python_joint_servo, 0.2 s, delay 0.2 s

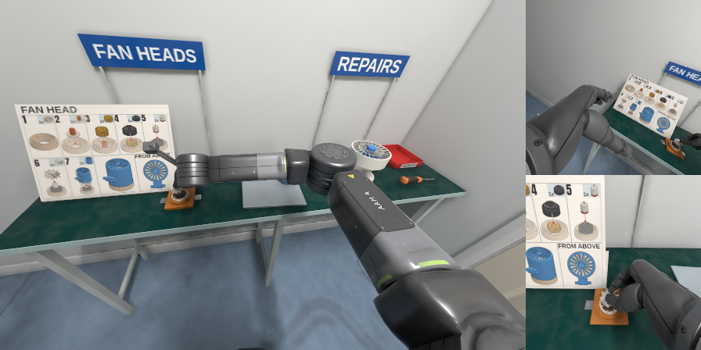R joints 97 20 -93 91 -139 68 -56, 640 20 81, 29 50 -82, 87 -50 0, 0, tips 15 38 124, 16 56 126, 6 43 74, -10 40 66, -22 39 60. L joints 14 49 61 125 82 -88 56, 379 437 285, 58 -64 -50, -80 -56 -22, 96, tips 15 12 123, 21 -106 124, 4 -106 125, -13 -107 122, -28 -104 102. Torso joints 189. Base. Head -25 32. Camera 151 -35 482, 68 -36 -64, -41 -91 7
right.servo_j([1.693, 0.349, -1.620, 1.584, -2.427, 1.180, -0.974])
right.gripper.move(0.000)
right.move_thumb(0.015, 0.038, 0.124)
right.move_index(0.016, 0.056, 0.126)
right.move_middle(0.006, 0.043, 0.074)
right.move_ring(-0.010, 0.040, 0.066)
right.move_little(-0.022, 0.039, 0.060)
left.servo_j([0.248, 0.860, 1.071, 2.190, 1.431, -1.544, 0.970])
left.gripper.move(0.096)
left.move_thumb(0.015, 0.012, 0.123)
left.move_index(0.021, -0.106, 0.124)
left.move_middle(0.004, -0.106, 0.125)
left.move_ring(-0.013, -0.107, 0.122)
left.move_little(-0.028, -0.104, 0.102)
torso.move(0.189)
base.move(0.000, 0.000, 0.000)
head.move(-0.429, 0.552)

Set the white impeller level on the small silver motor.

right.servo_j([1.688, 0.352, -1.624, 1.584, -2.427, 1.179, -0.975])
right.move_thumb(0.013, 0.039, 0.124)
right.move_middle(0.006, 0.044, 0.073)
right.move_little(-0.021, 0.039, 0.060)
left.servo_j([0.249, 0.861, 1.070, 2.189, 1.431, -1.544, 0.971])
